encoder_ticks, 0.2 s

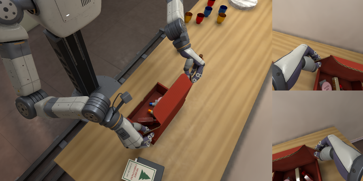R joints 21 24 -18 108 23 -67 72, 617 -156 188, 29 63 -72, 87 -49 -8, 0, tips 15 40 125, 22 53 126, 5 54 125, -12 54 122, -28 50 109. L joints 48 47 -64 110 23 -57 116, 610 138 189, 32 -61 -72, -84 -54 8, 0, tips 14 -38 124, 22 -50 125, 4 -52 125, -13 -53 121, -28 -49 109. Torso joints 738. Base. Camera 705 -334 823, -33 39 -86, 76 65 0
2286,2320,1839,3271,2307,1283,2873,0,15,40,125,22,53,126,5,54,125,-12,54,122,-28,50,109,2596,2587,1319,3297,2308,1398,3371,0,14,-38,124,22,-50,125,4,-52,125,-13,-53,121,-28,-49,109,738,0,0,2048

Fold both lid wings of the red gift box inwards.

2261,2270,1838,3306,2182,1236,2969,0,18,64,114,20,40,121,5,48,122,-12,48,120,-28,49,109,2568,2545,1335,3324,2225,1283,3469,0,17,-58,116,20,-39,120,5,-45,122,-12,-51,120,-28,-49,109,738,0,0,2048
